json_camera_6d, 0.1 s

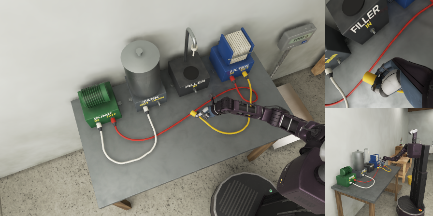R 186 38 1474, -84 44 32, 28 -16 95, 16, tips 12 24 104, 19 56 105, 4 50 105, -8 36 47, -18 35 43. Base. Camera 1488, -3 -41 -91
{"arm": {"position": [0.186, 0.038, 1.474], "rotation": [-0.466, -0.885, -0.011, 0.280, -0.159, 0.947], "gripper": 0.016, "thumb": [0.012, 0.024, 0.104], "index": [0.019, 0.056, 0.105], "middle": [0.004, 0.050, 0.105], "ring": [-0.008, 0.036, 0.047], "little": [-0.018, 0.035, 0.043]}, "base": [0.000, 0.000, 0.000]}

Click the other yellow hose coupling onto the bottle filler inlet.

{"arm": {"position": [0.205, -0.003, 1.486], "rotation": [-0.183, -0.980, 0.075, 0.387, -0.001, 0.922], "gripper": 0.001, "thumb": [0.016, 0.051, 0.093], "index": [0.017, 0.040, 0.100], "middle": [0.004, 0.038, 0.099], "ring": [-0.008, 0.036, 0.047], "little": [-0.018, 0.035, 0.043]}, "base": [0.000, 0.000, 0.000]}
